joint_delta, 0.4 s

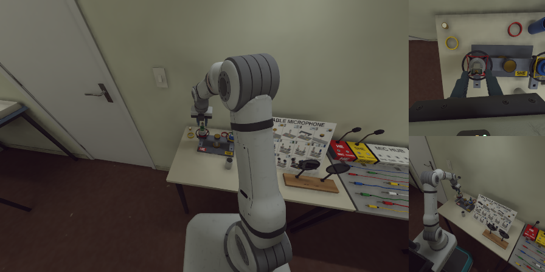R joints -18 28 98 -6 43 27, 619 166 202, 20 -2 -98, -9 -100 0, 32. Torso joints 486. Base. Camera 4 151 739, 69 0 -72, 1 -100 0

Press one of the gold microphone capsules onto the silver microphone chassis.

R490560355503586512500 B500500500
